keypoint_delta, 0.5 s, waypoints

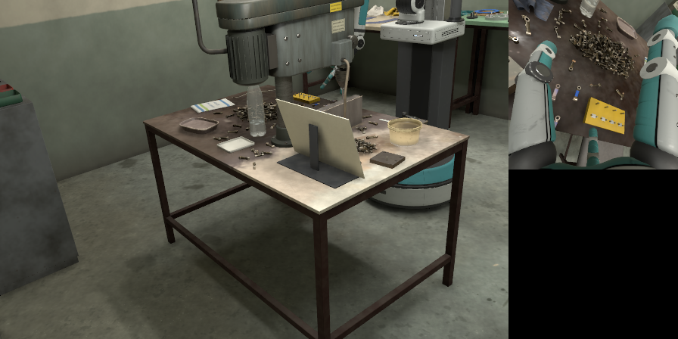R 277 601 2266, -73 54 -42, -32 28 90, 158, tips 0 -91 147, 110 -36 131, 53 73 147, -53 73 146, -112 -36 129. Base. Camera 728, -4 42 91, 100 9 0

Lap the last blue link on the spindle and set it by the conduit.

R488501491525557532495474479t500516500i502499498m490486500r510486500l500500500 B500500500
